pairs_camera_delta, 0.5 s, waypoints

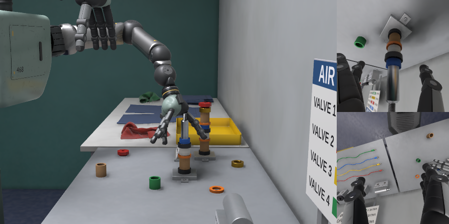R -175 -160 940, 0 98 18, 21 -17 96, 126, tips 0 -75 145, 23 74 147, 0 74 147, -23 74 147. L 52 83 1308, 27 90 -35, 88 -9 46, 126, tips 0 73 146, 23 -102 130, 0 -73 147, -23 -101 131. Base. Camera 445, 0 -98 -18

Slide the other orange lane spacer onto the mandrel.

R: position x=+0 y=+0 z=+0 rotation rx=+0.0 ry=+0.0 rz=-0.1 | L: position x=-20 y=-16 z=+31 rotation rx=+0.0 ry=-0.3 rz=-0.5 grip=-19 thumb thumb_x=+0 thumb_y=-11 thumb_z=+0 index index_x=+0 index_y=-1 index_z=-1 middle middle_x=+0 middle_y=+13 middle_z=+0 ring ring_x=+0 ring_y=-1 ring_z=-1 | base forward=+0 left=+0 turn_left=+0.0
